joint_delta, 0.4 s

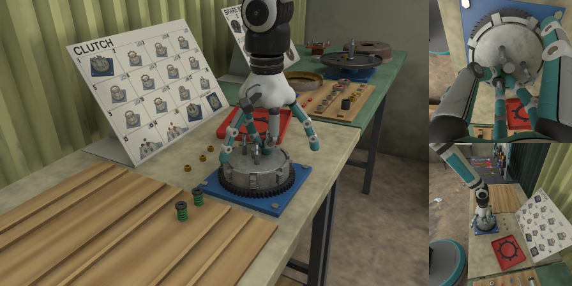R joints 5 38 110 0 32 47, 557 -39 79, 0 0 -100, 62 -78 0, 13, tips 0 -14 146, 90 -29 145, 8 11 146, -10 13 146, -89 -29 145. Torso joints 733. Camera 331 532 398, 46 -76 -45, -87 -49 -6

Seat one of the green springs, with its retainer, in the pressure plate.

R500500500500500500501t500499500i500500500m500501500r500501500l500500500
